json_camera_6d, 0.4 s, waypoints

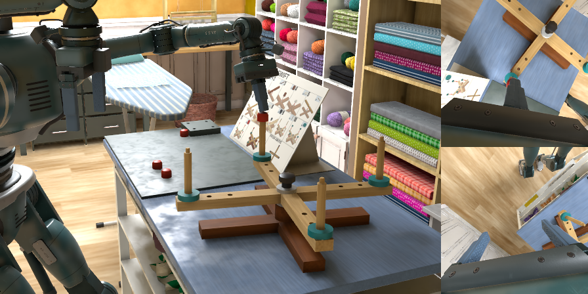R -232 -58 1005, 0 95 33, 17 -32 93, 110. L 113 -106 1524, 20 98 1, -81 18 -55, 0. Base. Camera 634, 0 -95 -33
{"right": {"position": [-0.232, -0.058, 1.005], "rotation": [-0.986, -0.055, 0.158, 0.168, -0.322, 0.932], "gripper": 0.110}, "left": {"position": [0.113, -0.106, 1.524], "rotation": [0.543, -0.100, -0.834, -0.815, 0.177, -0.552], "gripper": 0.000}, "base": [0.000, 0.000, 0.000]}

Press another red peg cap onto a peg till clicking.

{"right": {"position": [-0.232, -0.057, 1.005], "rotation": [-0.986, -0.055, 0.159, 0.168, -0.322, 0.932], "gripper": 0.110}, "left": {"position": [0.105, -0.129, 1.514], "rotation": [0.527, -0.074, -0.847, -0.827, 0.184, -0.531], "gripper": 0.000}, "base": [0.000, 0.000, 0.001]}
